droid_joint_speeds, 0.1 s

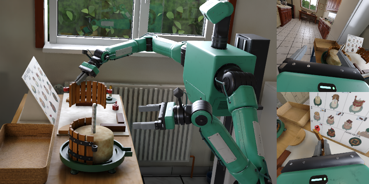R joints 84 77 -91 107 -97 33 4, 652 -393 182, 68 36 -64, 47 -88 0, 9. L joints 4 42 31 127 -105 63 -5, 538 415 314, 88 -42 -20, -40 -91 12, 110. Torso joints 588. Base. Camera 889 1539 801, -27 -91 -32, -96 26 7

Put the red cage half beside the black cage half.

[0.05, -0.25, 0.20, 0.62, -1.49, 0.72, 2.09, 1.00, 0.00, 0.00, 0.00, 0.00, 0.00, 0.00, 0.00, 0.00, 0.000, 0.000, 0.000, 0.00]
